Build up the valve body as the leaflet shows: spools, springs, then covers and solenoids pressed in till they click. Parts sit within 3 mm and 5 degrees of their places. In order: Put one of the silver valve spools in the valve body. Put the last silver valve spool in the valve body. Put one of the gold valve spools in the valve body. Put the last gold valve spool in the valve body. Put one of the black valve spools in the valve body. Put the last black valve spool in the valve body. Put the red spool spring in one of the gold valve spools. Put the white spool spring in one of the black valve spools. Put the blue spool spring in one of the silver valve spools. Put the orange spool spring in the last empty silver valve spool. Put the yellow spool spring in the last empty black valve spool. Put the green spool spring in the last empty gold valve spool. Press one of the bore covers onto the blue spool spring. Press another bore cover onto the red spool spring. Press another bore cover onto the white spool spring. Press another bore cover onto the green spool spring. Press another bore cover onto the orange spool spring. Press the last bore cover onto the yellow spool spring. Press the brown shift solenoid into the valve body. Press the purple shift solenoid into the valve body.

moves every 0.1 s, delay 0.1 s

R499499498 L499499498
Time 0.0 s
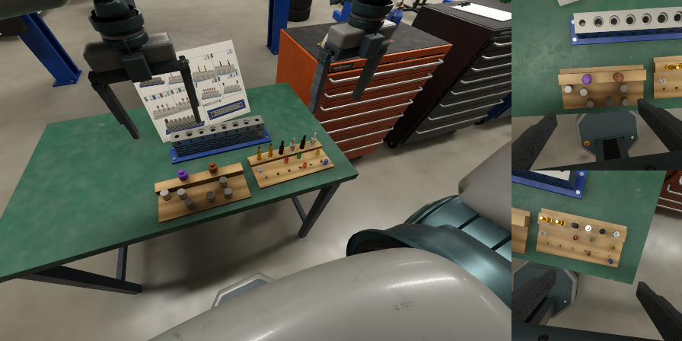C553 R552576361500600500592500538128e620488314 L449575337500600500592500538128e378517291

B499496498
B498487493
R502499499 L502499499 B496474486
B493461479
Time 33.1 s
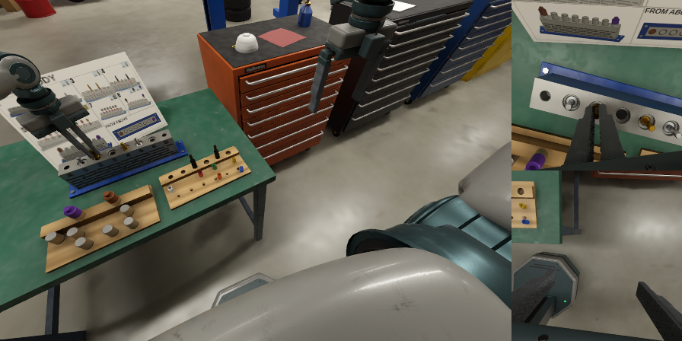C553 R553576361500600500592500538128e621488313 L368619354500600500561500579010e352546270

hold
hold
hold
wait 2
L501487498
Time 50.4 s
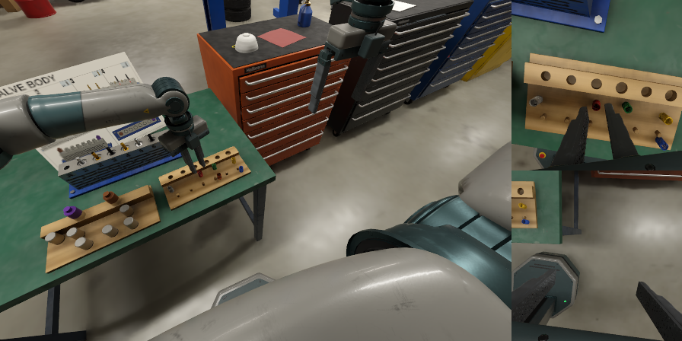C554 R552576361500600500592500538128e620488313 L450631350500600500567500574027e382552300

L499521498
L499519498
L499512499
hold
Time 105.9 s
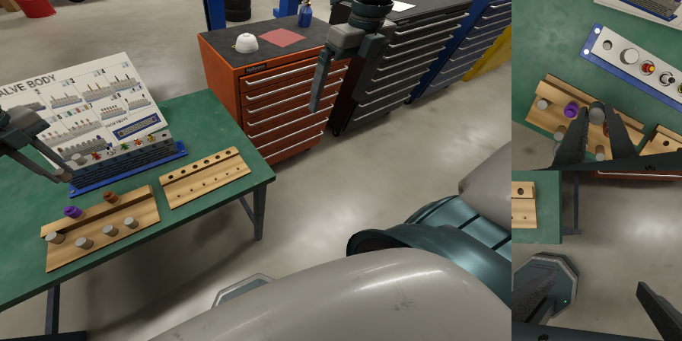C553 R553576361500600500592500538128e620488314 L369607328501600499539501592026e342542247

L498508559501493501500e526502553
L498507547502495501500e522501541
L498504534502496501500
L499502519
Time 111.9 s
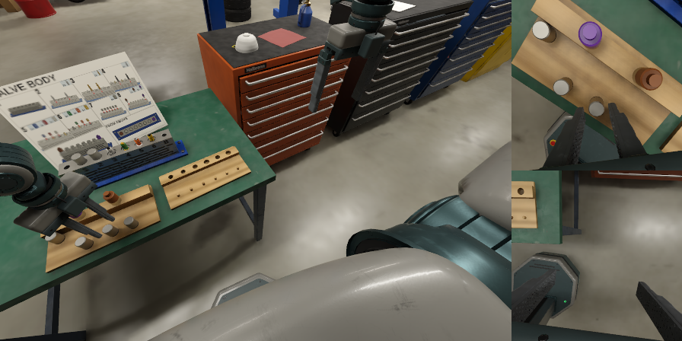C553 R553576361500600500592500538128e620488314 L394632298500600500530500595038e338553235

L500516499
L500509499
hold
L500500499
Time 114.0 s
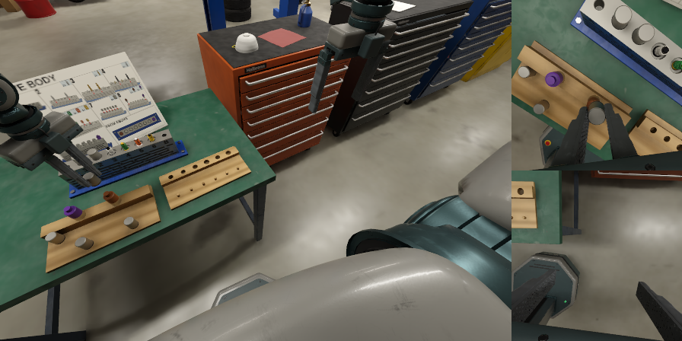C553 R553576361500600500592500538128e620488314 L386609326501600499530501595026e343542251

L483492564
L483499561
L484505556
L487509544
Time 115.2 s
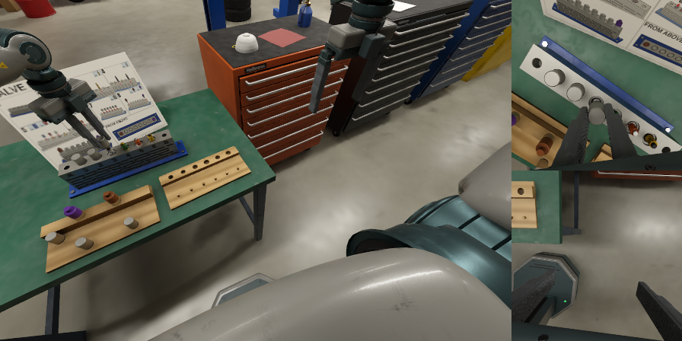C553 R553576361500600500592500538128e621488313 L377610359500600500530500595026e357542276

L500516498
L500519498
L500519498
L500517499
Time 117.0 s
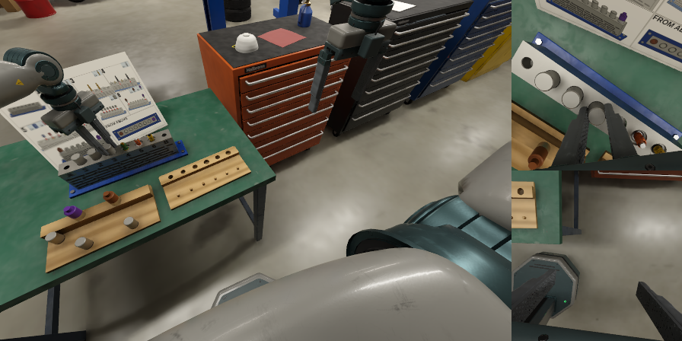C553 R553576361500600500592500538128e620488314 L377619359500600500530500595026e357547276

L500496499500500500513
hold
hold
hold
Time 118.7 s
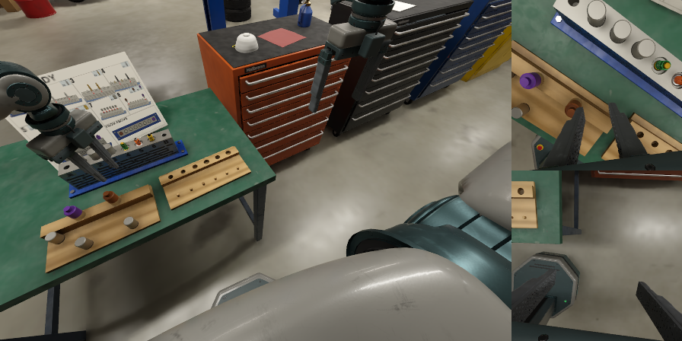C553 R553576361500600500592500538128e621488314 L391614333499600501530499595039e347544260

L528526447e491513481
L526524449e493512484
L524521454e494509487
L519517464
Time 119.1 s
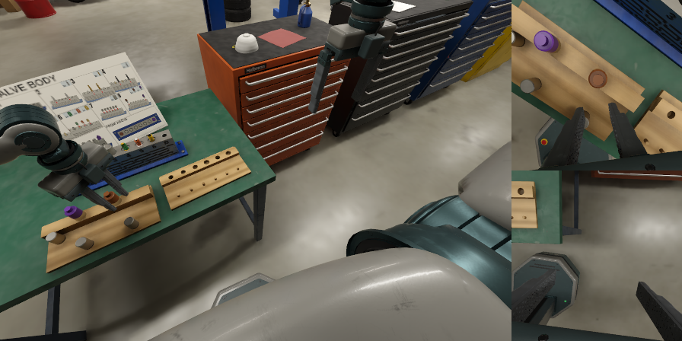C553 R553577361500600500592500538128e620488314 L402625312499600501530500595039e343549253

L514511474
L508506485
L504502492
hold
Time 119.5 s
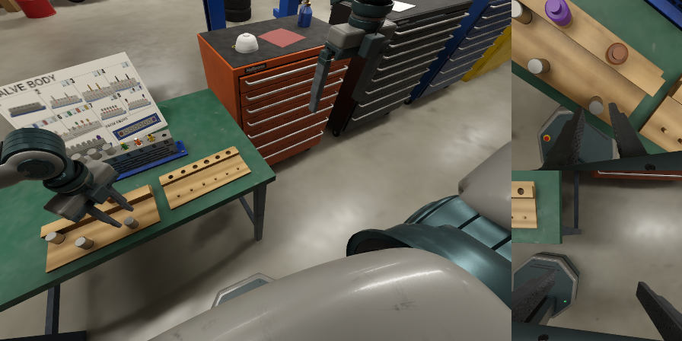C553 R553576361500600500592500538128e620488314 L406629304500600500530500595039e342551250

hold
hold
L500506499
L500512499
L500519499
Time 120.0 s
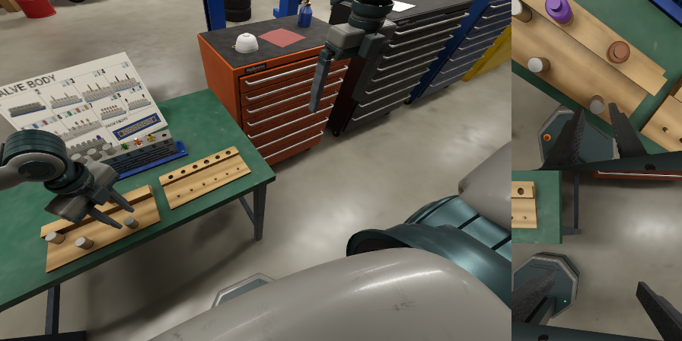C553 R553576361500600500592500538128e620488314 L406630304500600500530500595039e342551250

L500521500
L500520499
L500515499
L500509498
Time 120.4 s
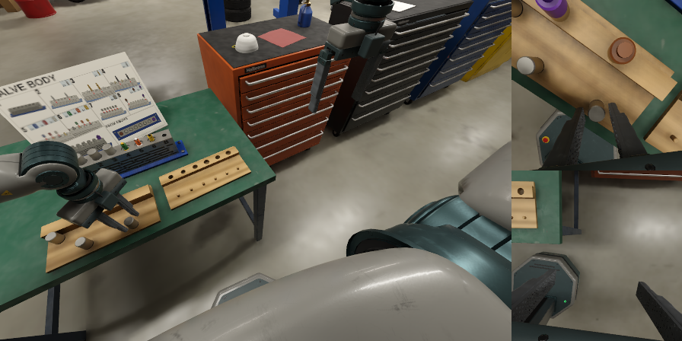C553 R553576361500600500592500538128e620488314 L406637304500600500530500595039e342555250

hold
hold
L500499499500500500462
hold
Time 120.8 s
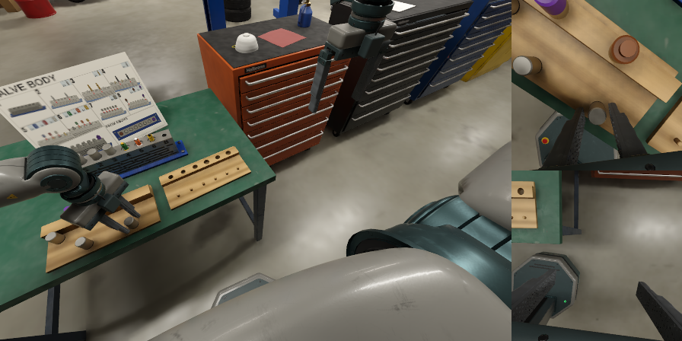C553 R553576361500600500592500538128e620488314 L406639304500600500530500595039e342557250

hold
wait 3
L500490501
L499479505
L494468518
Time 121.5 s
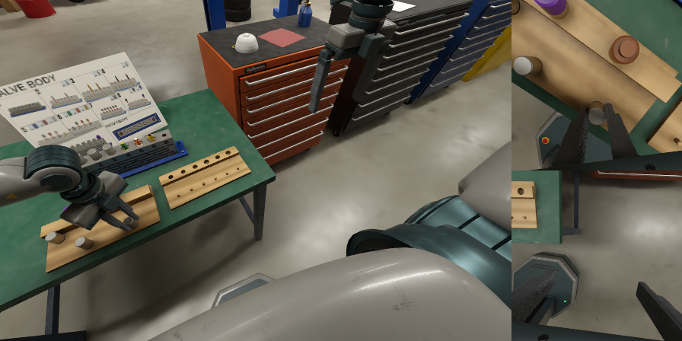C553 R553576361500600500592500538128e620488314 L406639304500600500530500595026e342556250

L490463531e505478515
L486463543e508477520
L484464549
L483467552
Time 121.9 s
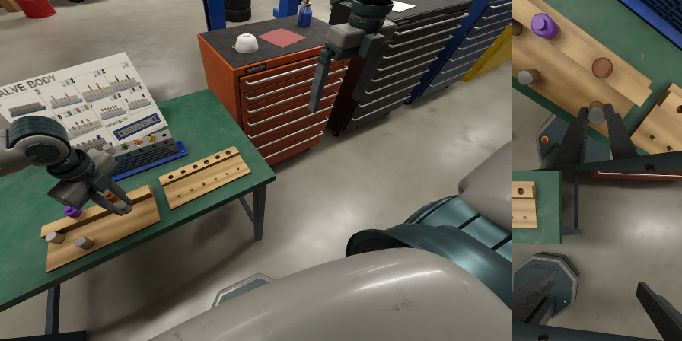C553 R553576361500600500592500538128e620488314 L403626313500600500530500595026e344550254

L482469554
L482472555
L481474556
L481477557
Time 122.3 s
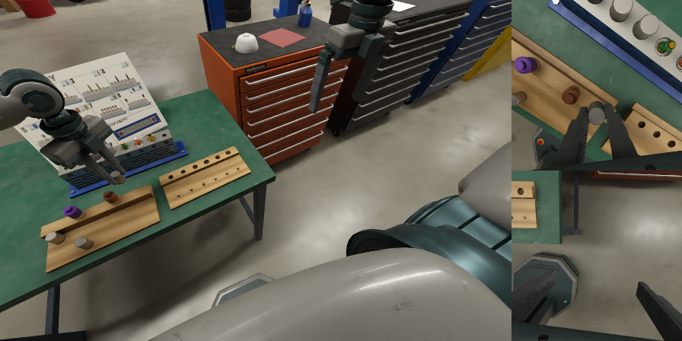C553 R553576361500600500592500538128e620488314 L397616332501600499530501595026e348544263

L481481557e524491536
L482488554e525494535
L483495550e525496532
L486502539e521503526
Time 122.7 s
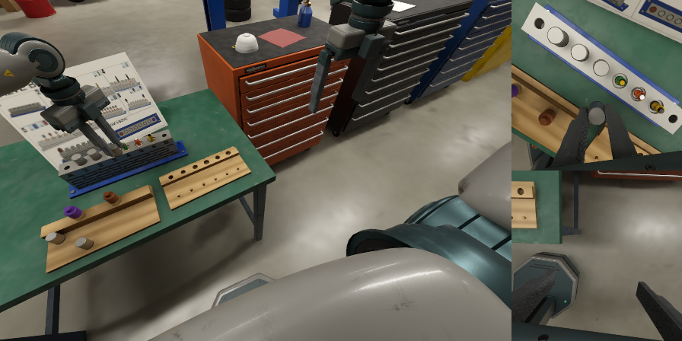C553 R553576361500600500592500538128e621488314 L392609350501600499530501595026e356541275

L490505527
L494505514
hold
hold
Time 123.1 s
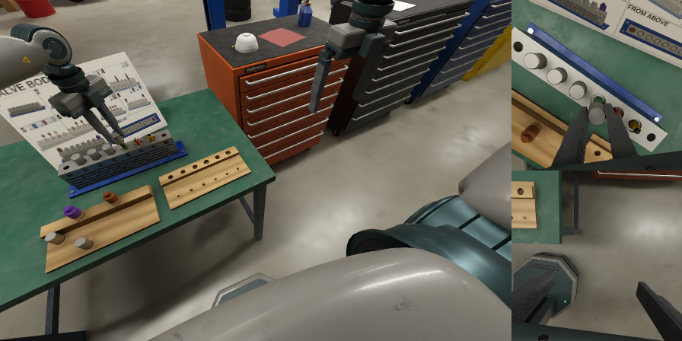C554 R553576361500600500592500538128e621488313 L387610364501600499530501595026e362542282

hold
hold
L500504499
L500510499
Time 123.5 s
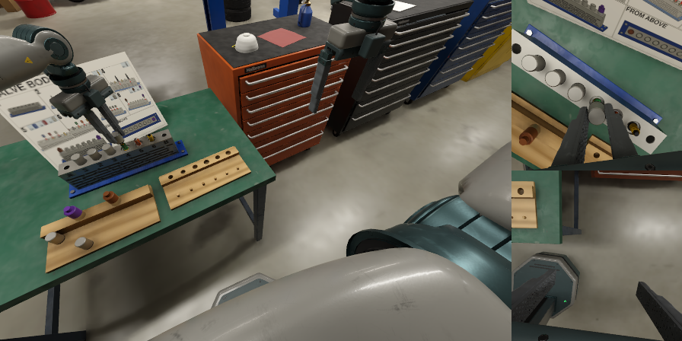C553 R553576361500600500592500538128e621488313 L387610364500600500530500595026e362542283

L500516499
L500519499
L500519498
L500517498
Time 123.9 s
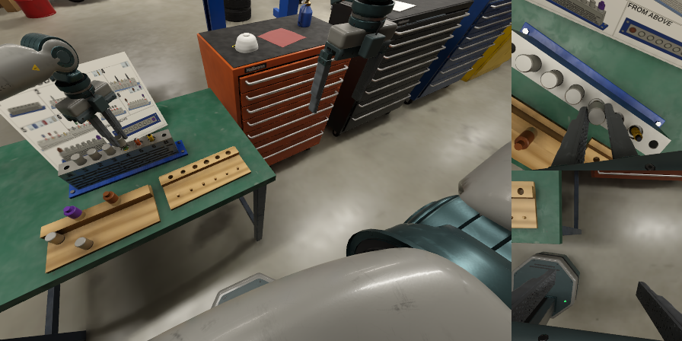C554 R553576361500600500592500538128e621488313 L387614365500600500530500595026e362545283

L500514498
L500513499
L500513499
hold
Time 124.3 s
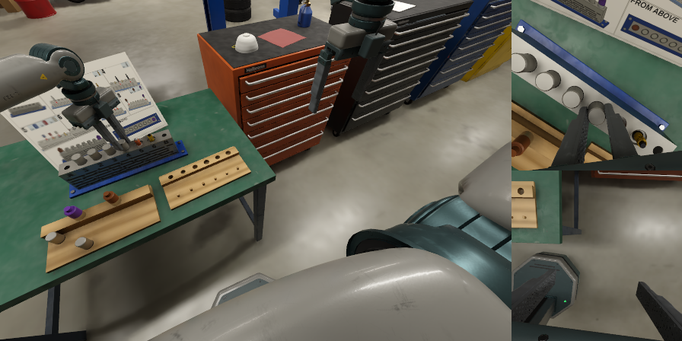C553 R553576361500600500592500538128e620488314 L387619365500600500530500595026e362547283

hold
L499508499
L499503499
L499499499
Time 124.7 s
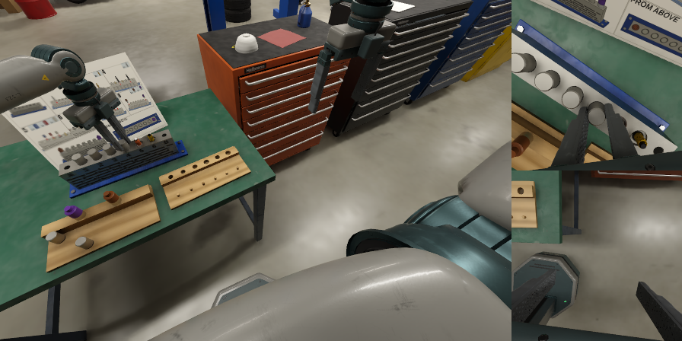C553 R552576362500600500592500538128e620488315 L387619365500600500530500595026e362547284

L500496499
L500495499
hold
hold
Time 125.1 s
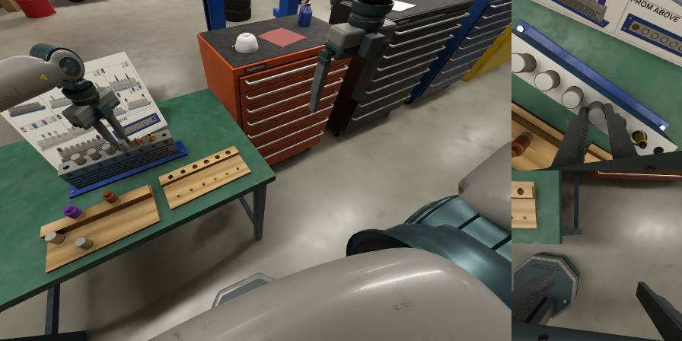C554 R553576361500600500592500538128e620488314 L387619364500600500530500595026e362547283

L500495499500500500512
hold
hold
hold
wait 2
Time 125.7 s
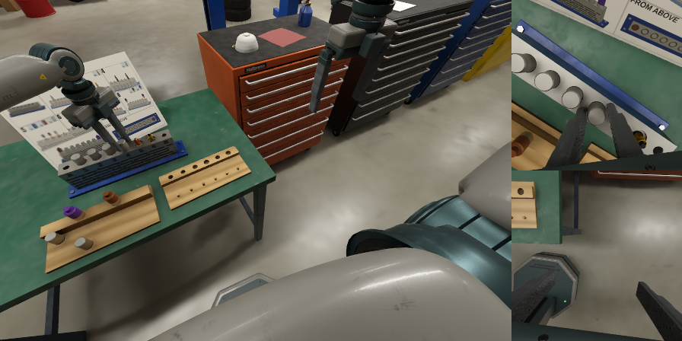C554 R553576361500600500592500538128e621488313 L387618364500600500530500595038e362546283

hold
hold
hold
hold
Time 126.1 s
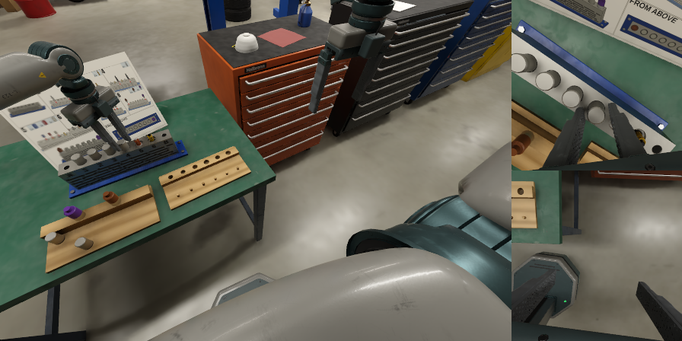C554 R553576361500600500592500538128e621488313 L387618365500600500530500595038e362546283

L500489498
L499479495
L498471481
L496472464
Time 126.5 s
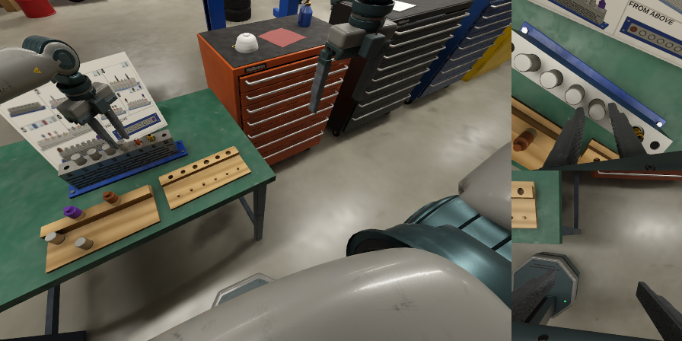C554 R553576361500600500592500538128e621488313 L387614364500600500530500595038e362545282

L495482449
L493494440
L493505435e469500450
L493512435
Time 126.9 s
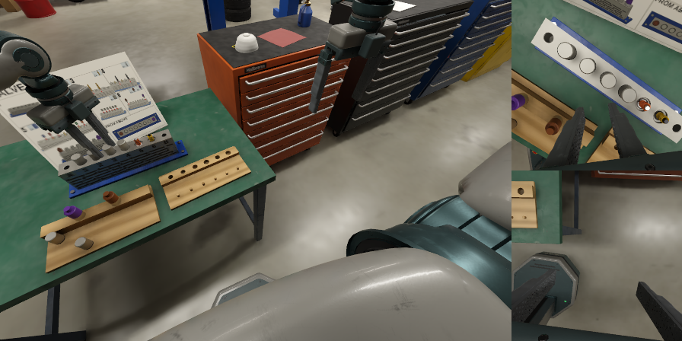C553 R553576361500600500592500538128e621488314 L385608347499600501530500595038e353541270

L494516435
L495518436
L495519436
L494521436
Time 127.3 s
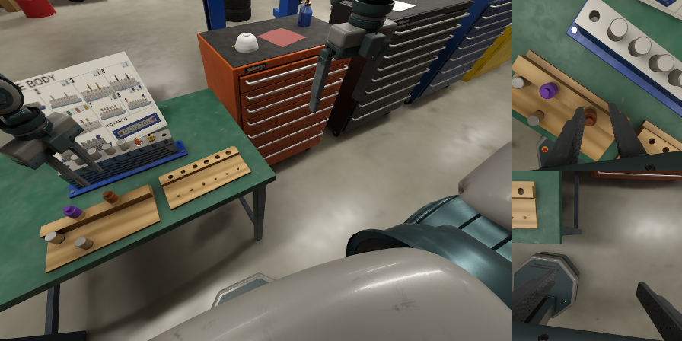C553 R553576361500600500592500538128e621488314 L383614325499600501530499595038e343543252

L494522437
L494523439
L495523443e491509451
L496521448
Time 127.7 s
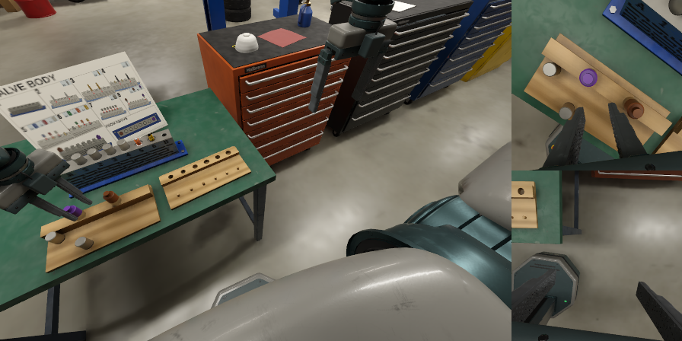C553 R553576361500600500592500538128e621488314 L381621306500600501530500595038e337548233

L497518459
L498514471
L499508484
hold
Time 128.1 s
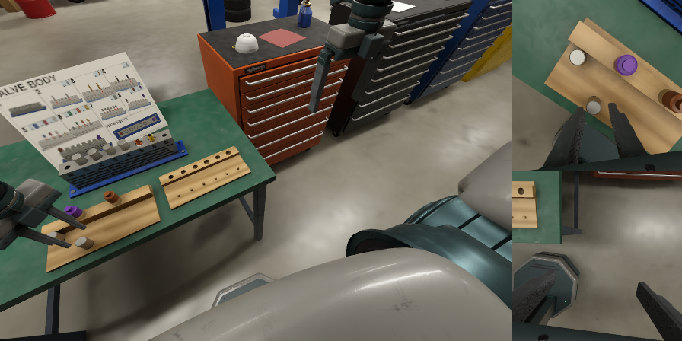C553 R553576361500600500592500538128e620488314 L379628290500600500530500595038e335551219

hold
hold
hold
L501505499
L501511499
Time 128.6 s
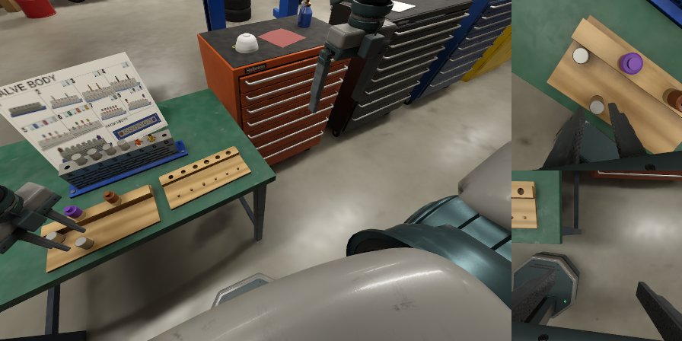C553 R553576361500600500592500538128e620488314 L379629289500600500530500595038e335551217

L501518499
L500520499
L500520499
L500516499
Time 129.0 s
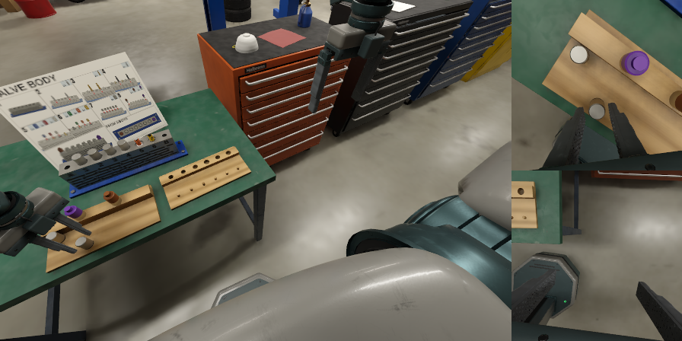C553 R553576361500600500592500538128e620488314 L379634289500600499530500595038e335553218

hold
L500504499
hold
L501500499500500500462
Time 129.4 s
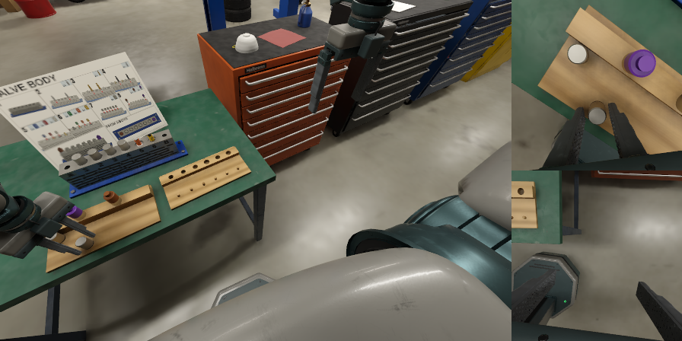C553 R553576361500600500592500538128e620488314 L379639289500600500530500595038e335555218

L501499499
hold
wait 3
L500489500
L500477501
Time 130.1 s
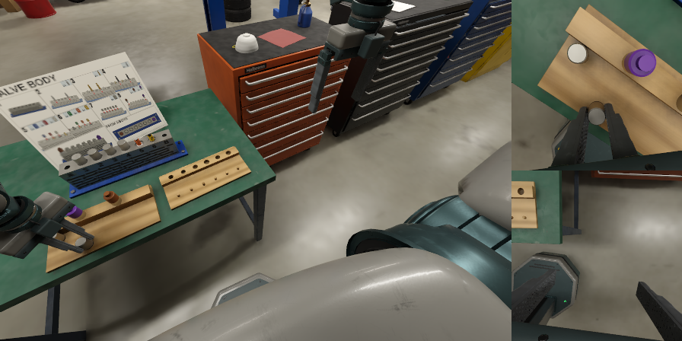C553 R553576361500600500592500538128e620488314 L379639289500600499530500595026e335555218

Re498500502 L502463510e500484508
L505456520
L508456535
L511462546
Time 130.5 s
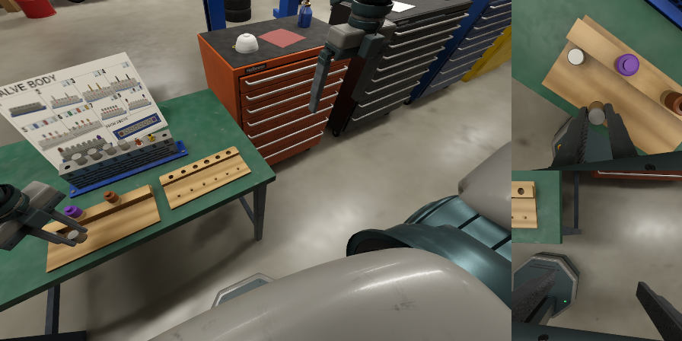C553 R553576361500600500592500538128e621488314 L380628292500600500530500595026e336551221

L512469553
L513474556
L513477558e515487555
L513480559e519486556
